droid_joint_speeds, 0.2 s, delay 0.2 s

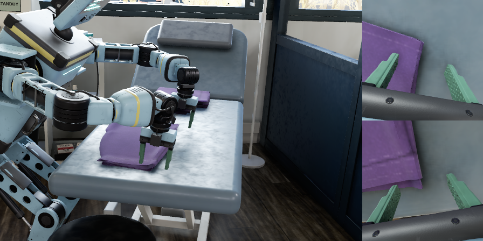R joints 119 40 -89 90 90 -91 -37, 553 -226 742, -12 0 -99, 99 -4 -12, 77. L joints 121 35 -93 85 92 -89 -43, 571 206 741, -12 1 -99, 99 -4 -12, 77. Torso joints 266. Base. Camera 828 -1588 1358, -13 94 -32, 99 15 4

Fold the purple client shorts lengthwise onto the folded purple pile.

[0.13, 0.09, 0.09, 0.19, -0.07, -0.03, 0.10, 0.30, 0.13, 0.08, 0.08, 0.21, -0.08, -0.04, 0.12, 0.30, 0.000, 0.000, 0.000, 0.00]
